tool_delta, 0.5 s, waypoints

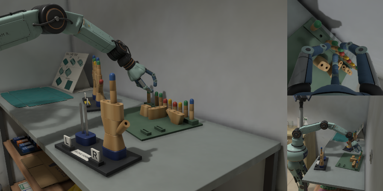R 28 249 1251, 61 76 23, 66 -34 -67, 30, tips 0 -23 146, 20 11 146, -20 12 146. Base. Camera 372, -1 22 97, 100 3 0

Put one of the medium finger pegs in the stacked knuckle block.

R500501538500501501501t500500500i500500500m500500500 B500500500
